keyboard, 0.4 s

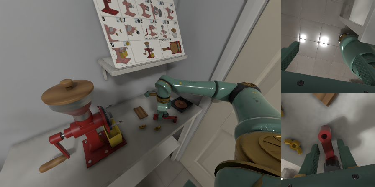R 113 421 382, 0 100 0, 17 0 98, 36. L -514 273 -159, 0 100 0, 82 0 57, 110. Base. Head -34 34. Camera 455, 0 56 83, 100 0 0

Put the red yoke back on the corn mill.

R> f1 x35
